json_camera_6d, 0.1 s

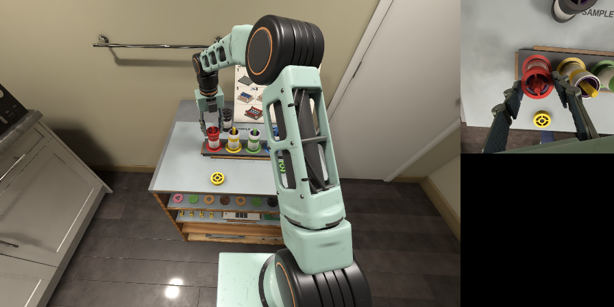R -75 -103 795, 0 63 77, 96 -23 18, 55. Base. Camera 686, 0 -64 -77
{"arm": {"position": [-0.075, -0.103, 0.795], "rotation": [-0.293, -0.739, 0.607, 0.956, -0.228, 0.183], "gripper": 0.055}, "base": [0.000, 0.000, 0.000]}

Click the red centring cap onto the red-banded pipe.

{"arm": {"position": [-0.075, -0.091, 0.808], "rotation": [-0.292, -0.737, 0.610, 0.956, -0.228, 0.183], "gripper": 0.045}, "base": [0.000, 0.000, 0.000]}
